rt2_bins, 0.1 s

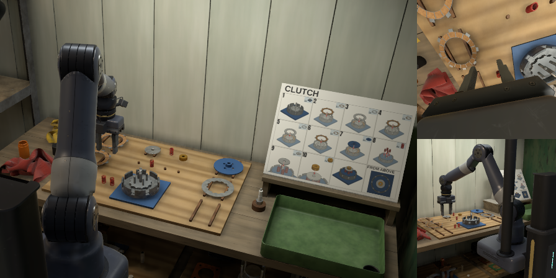R 528 153 101, 1 -1 -100, 0 -100 1, 47. Base. Camera -720 -532 938, 84 23 -49, 29 -95 6

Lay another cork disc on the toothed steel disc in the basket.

0 135 142 122 128 128 128 145 128 128 128
